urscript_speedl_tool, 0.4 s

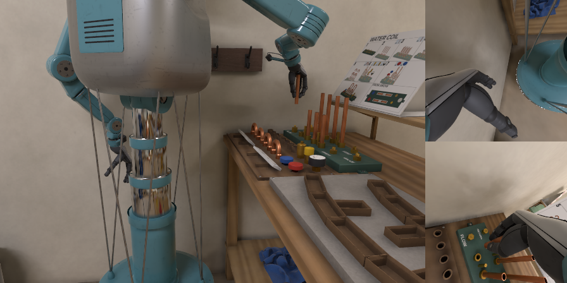R 349 118 1255, -3 100 -5, 81 5 59, 6, tips 15 36 124, 21 55 125, 4 59 125. L -395 456 1167, -27 85 -44, -44 -52 -73, 96, tips 15 12 123, 21 -106 124, 4 -106 125. Base. Camera 1078, 0 25 97, 100 0 0

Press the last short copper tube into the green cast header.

speedl(in_tool([-0.082, 0.011, 0.043, 0.00, 0.00, 0.00]), a=5) # right
rq_move(255) # right
set_thumb([0.000, 0.000, 0.000]) # right
set_index([0.000, 0.000, 0.000]) # right
set_middle([0.000, 0.000, 0.000]) # right
speedl(in_tool([0.000, 0.000, 0.000, 0.00, 0.00, 0.00]), a=5) # left
rq_move(0) # left
set_thumb([0.000, 0.000, 0.000]) # left
set_index([0.000, 0.000, 0.000]) # left
set_middle([0.000, 0.000, 0.000]) # left
set_base([0.000, 0.000, 0.000])
